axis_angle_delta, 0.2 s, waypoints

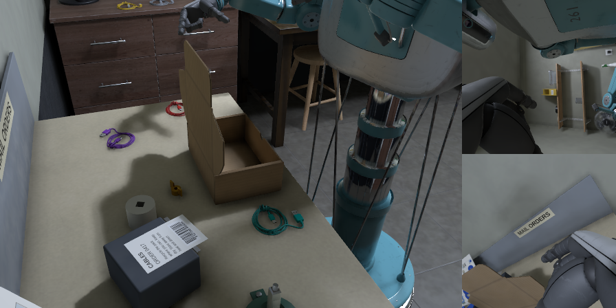R 380 -313 256, 29 94 -16, 93 -32 -18, 72, tips 15 -12 123, 16 105 124, 6 44 74. L 336 -10 423, 29 -91 -29, 68 41 -60, 72, tips 15 12 123, 16 -105 124, 6 -43 74. Base. Camera 913 575 577, -47 -67 -57, -82 57 1

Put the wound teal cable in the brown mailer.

right position: 0.0 0.0 0.0; gripper: 7.2; thumb: 0.0 0.0 0.0; index: 0.0 0.0 0.0; middle: 0.0 0.0 0.0
left position: 6.5 1.1 1.8; rotation: -0.40 0.70 0.59 27.3; gripper: 7.2; thumb: 0.0 0.0 0.0; index: 0.0 0.0 0.0; middle: 0.0 0.0 0.0
base: 0.0 0.0 0.0
